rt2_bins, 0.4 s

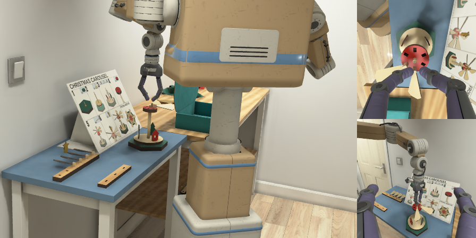R 400 -114 1252, 12 99 -7, 99 -12 -2, 126, tips 0 -74 146, 0 74 147. L 449 144 1006, 3 -3 -100, 53 85 -1, 9, tips 0 13 145, 0 -12 146. Base. Camera -1459 659 1467, 91 -31 -27, -30 -95 7

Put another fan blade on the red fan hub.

0 128 129 128 128 128 128 0 128 128 128 128 128 128 91 178 115 127 129 181 232 128 128 128 128 128 128 128 128 128
